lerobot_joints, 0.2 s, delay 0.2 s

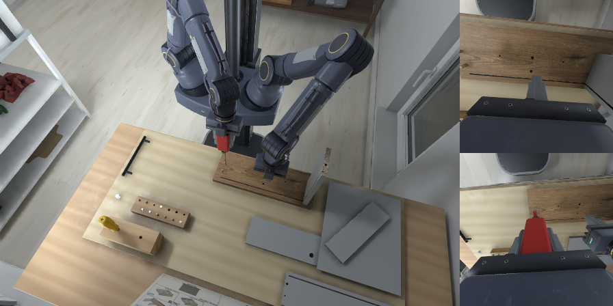R joints -66 43 -26 94 -3 56 45, 383 94 202, 13 -1 -99, -2 100 -1, 42. L joints 34 31 33 112 -50 51 -149, 414 273 87, 0 1 -100, 0 100 1, 0. Torso joints 560. Base. Camera 856 279 988, -48 -17 -86, -30 95 -2
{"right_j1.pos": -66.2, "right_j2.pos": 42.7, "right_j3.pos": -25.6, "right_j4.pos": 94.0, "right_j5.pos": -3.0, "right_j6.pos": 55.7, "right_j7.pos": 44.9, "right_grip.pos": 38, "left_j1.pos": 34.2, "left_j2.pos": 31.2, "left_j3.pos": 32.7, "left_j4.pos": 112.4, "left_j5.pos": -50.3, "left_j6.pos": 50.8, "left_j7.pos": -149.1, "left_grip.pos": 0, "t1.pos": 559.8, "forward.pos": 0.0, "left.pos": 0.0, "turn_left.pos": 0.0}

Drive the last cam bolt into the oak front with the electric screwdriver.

{"right_j1.pos": -65.9, "right_j2.pos": 43.5, "right_j3.pos": -25.6, "right_j4.pos": 95.1, "right_j5.pos": -2.7, "right_j6.pos": 53.6, "right_j7.pos": 45.5, "right_grip.pos": 29, "left_j1.pos": 34.2, "left_j2.pos": 31.2, "left_j3.pos": 32.8, "left_j4.pos": 112.3, "left_j5.pos": -50.1, "left_j6.pos": 51.0, "left_j7.pos": -149.2, "left_grip.pos": 0, "t1.pos": 559.1, "forward.pos": 0.0, "left.pos": 0.1, "turn_left.pos": 0.0}
